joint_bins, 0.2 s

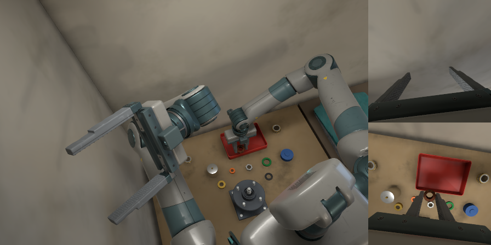R joints 83 29 -116 105 -105 64 -86, 532 -130 92, -1 0 -100, -21 -98 0, 39. L joints 91 0 -26 125 -111 -83 -166, 238 322 946, -36 88 30, -60 3 -80, 128. Torso joints 857. Camera -9 212 1379, 53 -12 -84, -45 -88 -16

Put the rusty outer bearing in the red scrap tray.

120 126 127 108 129 121 113 59 128 128 128 128 128 128 128 255 128
